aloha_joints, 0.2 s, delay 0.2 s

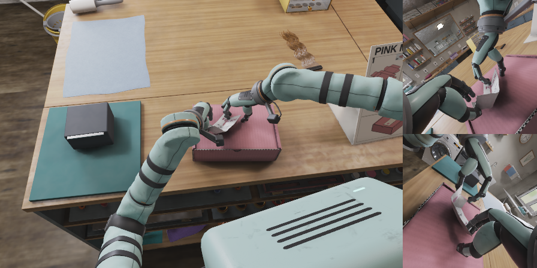R joints 101 54 -93 92 119 -43 2, 563 -61 947, 0 1 -100, 47 88 1, 30, tips 13 18 104, 18 60 106, 4 60 105. L joints 50 14 -19 113 58 -114 71, 536 27 970, 13 -26 -96, -95 24 -20, 23, tips 12 -21 105, 18 -57 105, 3 -56 105. Torso joints 211. Base. Camera 105 112 1606, 53 -8 -84, -13 -99 1
[0.869, 0.240, -0.331, 1.980, 1.009, -1.982, 1.244, 0.28, 0.012, -0.021, 0.105, 0.018, -0.057, 0.105, 0.003, -0.056, 0.105, 1.770, 0.942, -1.617, 1.598, 2.071, -0.750, 0.026, 0.37, 0.013, 0.018, 0.104, 0.018, 0.060, 0.106, 0.004, 0.060, 0.105, 0.211, 0.000, 0.000, 0.000]

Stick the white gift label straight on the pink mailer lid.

[0.906, 0.243, -0.291, 1.865, 1.171, -2.022, 1.207, 0.29, 0.013, -0.020, 0.105, 0.018, -0.057, 0.105, 0.004, -0.056, 0.105, 1.768, 0.937, -1.622, 1.594, 2.069, -0.754, 0.027, 0.38, 0.012, 0.018, 0.104, 0.018, 0.061, 0.106, 0.004, 0.061, 0.105, 0.211, 0.000, 0.000, 0.000]
